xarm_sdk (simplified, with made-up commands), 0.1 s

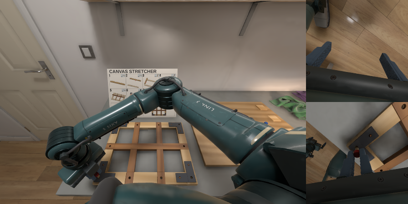R 310 121 895, -2 -1 -100, 64 -77 0, 13. L 21 369 402, 1 -1 -100, -1 100 -1, 110. Base. Head -20 39. Camera 110 -29 1343, 73 -27 -63, -34 -94 0
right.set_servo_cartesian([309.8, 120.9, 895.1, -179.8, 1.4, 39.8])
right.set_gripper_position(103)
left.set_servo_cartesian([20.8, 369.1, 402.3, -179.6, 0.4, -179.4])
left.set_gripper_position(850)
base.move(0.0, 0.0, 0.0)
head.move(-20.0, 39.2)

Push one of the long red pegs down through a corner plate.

right.set_servo_cartesian([310.1, 121.9, 892.1, -179.8, 1.4, 39.8])
right.set_gripper_position(0)
base.move(0.0, -0.1, 0.0)
head.move(-19.9, 39.3)
